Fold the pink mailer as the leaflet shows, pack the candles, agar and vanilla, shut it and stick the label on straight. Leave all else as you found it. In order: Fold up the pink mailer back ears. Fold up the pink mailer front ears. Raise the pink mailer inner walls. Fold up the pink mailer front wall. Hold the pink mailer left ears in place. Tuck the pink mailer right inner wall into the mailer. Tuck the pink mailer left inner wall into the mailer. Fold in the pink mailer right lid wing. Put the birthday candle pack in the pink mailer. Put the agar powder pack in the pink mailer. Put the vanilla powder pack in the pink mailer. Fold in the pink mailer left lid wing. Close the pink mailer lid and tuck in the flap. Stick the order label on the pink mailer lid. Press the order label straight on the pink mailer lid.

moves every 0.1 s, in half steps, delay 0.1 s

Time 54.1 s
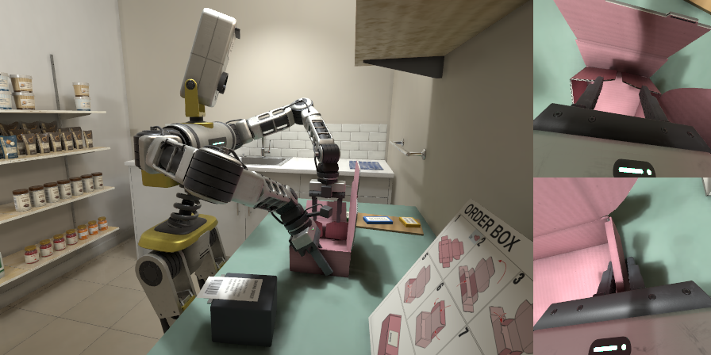C512 R539597430554583487476500403015e476524379 L547583486501600500596499472064e534495549

hold
hold
R504532498
R503518496
R503504496497502493494
R504502498
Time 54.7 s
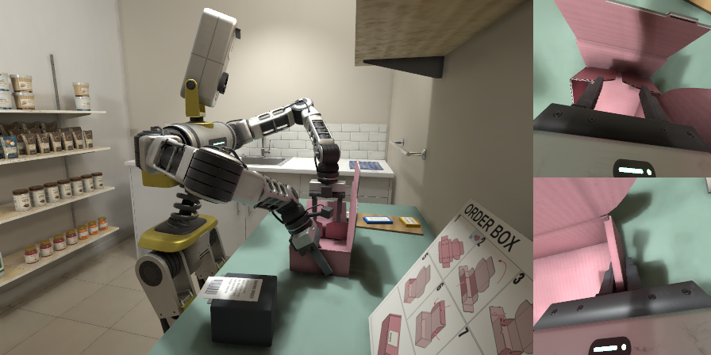C512 R538597430553584487476501403014e476524379 L547583486501600500596499472064e534495549

R504502500
hold
hold
hold
R502504499500502496495 L497502504501496502500
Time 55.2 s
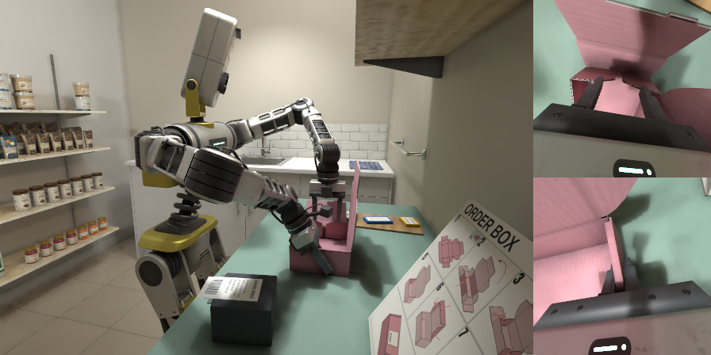C512 R539597430554583486476500403010e476524379 L547583486501600500596499472064e534495549

R502504499500502496495 L492484506501492502500
R502504499500500496495 L493456508
L496432511498502496500
L504432527493518486500
L511442541487534473492
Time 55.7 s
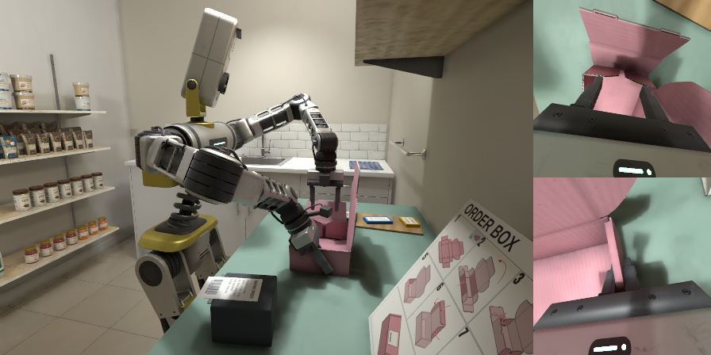C512 R539596430554583487475500403009e476524379 L546572489502600499596497473066e532490553

L517462559486544465500
L518478567485546463500e461524623
L517488569483546464500e453558635
L520494570485546463500e440580635
L523506567485546463500e426594624
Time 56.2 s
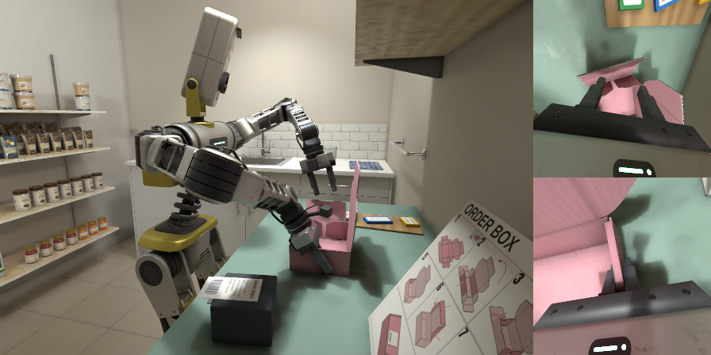C512 R539597430554583487476500403009e476524379 L550564505530593477571462441058e522493583

L525522561485546463500e414596607
L528538549485546463500e415590582
L531552536485544463500
L531558527486544465500
L525556521486542467500
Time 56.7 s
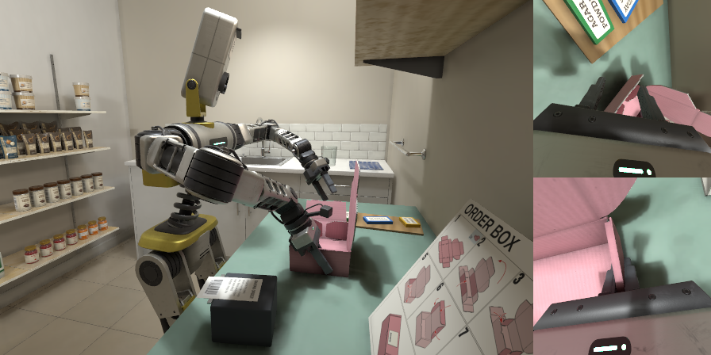C512 R539597430554583487476500403009e476524379 L557573519543574448524435428058e501516608

L518536516491528476500
L510514506
hold
hold
L497516484500500500500
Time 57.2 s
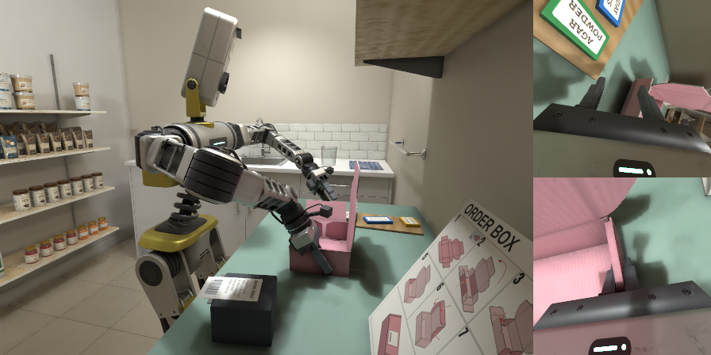C512 R539597430554583487476500403009e476524379 L560579521543565437503429429058e496520611

Re498506501 L494532468e532506483
L489540459
L488532457499502498500
L489496443498508492500
L489464434498514487500
